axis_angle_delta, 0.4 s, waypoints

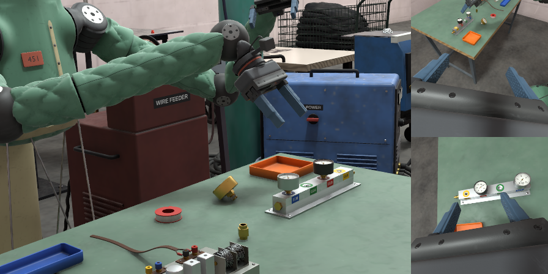R 1037 -124 1011, 69 1 -72, -6 -100 -7, 78. L 730 346 1168, 36 -79 -49, -93 -29 -21, 110. Camera 1708 -1352 1316, -57 79 -24, 82 58 -4

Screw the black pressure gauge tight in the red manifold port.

right position: -1.3 -0.1 0.9; rotation: -0.31 -0.51 0.80 12.3
left position: 0.0 0.0 0.0; rotation: 0.91 -0.17 0.37 0.1
